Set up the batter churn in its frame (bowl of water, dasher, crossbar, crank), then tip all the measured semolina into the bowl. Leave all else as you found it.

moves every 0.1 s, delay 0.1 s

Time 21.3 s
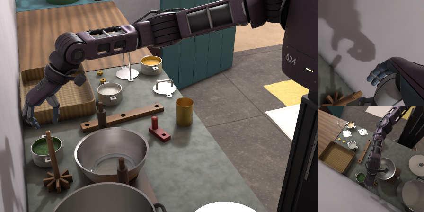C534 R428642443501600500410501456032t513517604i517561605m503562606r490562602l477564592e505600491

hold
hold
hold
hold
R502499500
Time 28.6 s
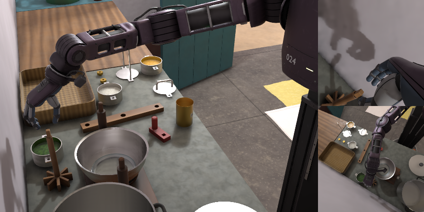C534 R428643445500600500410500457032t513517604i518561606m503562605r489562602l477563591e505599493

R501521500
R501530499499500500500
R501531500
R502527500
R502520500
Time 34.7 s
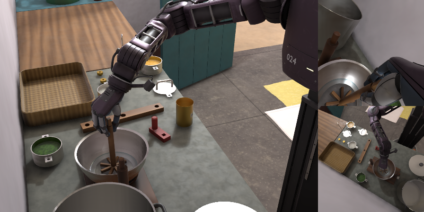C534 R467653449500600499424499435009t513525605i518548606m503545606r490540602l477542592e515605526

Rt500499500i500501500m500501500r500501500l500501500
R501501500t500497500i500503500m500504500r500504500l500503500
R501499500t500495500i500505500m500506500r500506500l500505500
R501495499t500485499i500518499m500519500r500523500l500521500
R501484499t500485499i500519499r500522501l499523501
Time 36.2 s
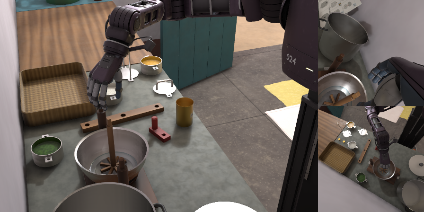C534 R470629450500600499449499414048t512509604i518569606m503569605r490569602l477571592e513595529

R503496500500495500500
hold
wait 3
R501500500
R501501500501500500500
hold
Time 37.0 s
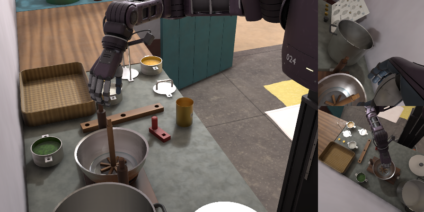C534 R471627451500600499459499409048t512509604i518569606m503569605r490569602l477571592e513594529

hold
hold
R501499499 B499498500
B497492502
B494483504
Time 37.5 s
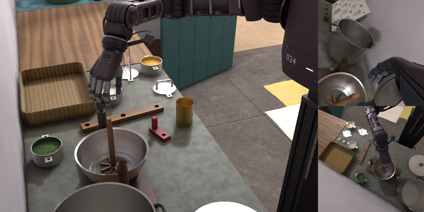C534 R471627451500600500459500409048t512509604i518569606m503569605r490569602l477571592e513594529

B490474506
B487466507
B485459509
B483454511
B481448512
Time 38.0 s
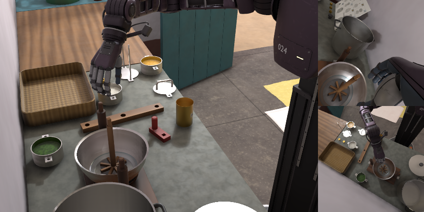C534 R470627466500600500461500408048t512509604i518569606m503569605r490569602l477571592e510594543

B480445512
B479443513
B479441513
B479442513
B479444513
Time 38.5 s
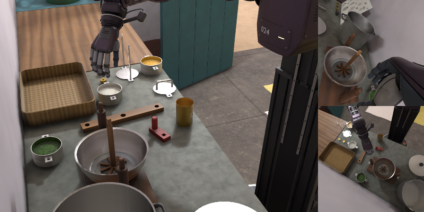C534 R466627491500600500465500406048t512509604i518569606m503569605r490569602l477571592e503594569

B480447512
B483452511
B485458509
B487465508
B489473506
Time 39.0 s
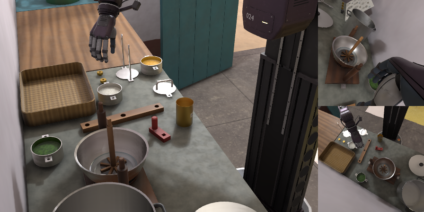C534 R462627513500600500469500405048t512509604i518569606m503569605r490569602l477571592e495594593

B492481505
B496489503
hold
hold
hold
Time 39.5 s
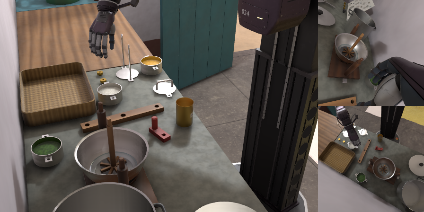C534 R461627519500600500471500404048t512509604i518569606m503569605r490569602l477571592e492594601

hold
hold
hold
hold
hold
R503511500500494500500
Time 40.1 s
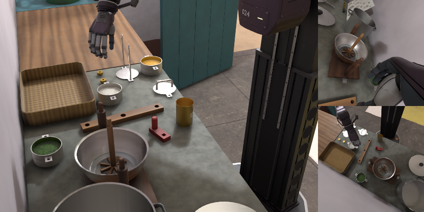C534 R461627519500600500471500404048t512509604i518569606m503569605r490569602l477571592e493594601

R505523502500488500500
R506533503500483500500
R507537502500481500500
R508540502500480500500
R508541502500479500500
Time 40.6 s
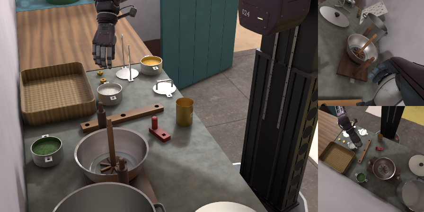C534 R463639520500600500490500400048t512509604i518569606m503569605r490569602l477571592e494599601

R508540503500479501500
R508539503500479501500
R507540503500479501500
R507541503500479500500
R507543503500480500500
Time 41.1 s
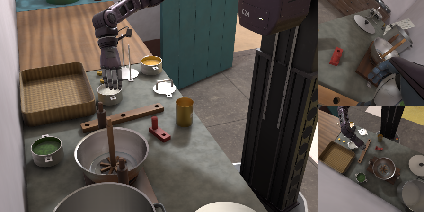C534 R466659521500600500525500403048t512509604i518569606m503569605r490569602l477571592e495608597

R507542502500482501500
R505535501500488501500
R503525500e501508489
R501514500
hold
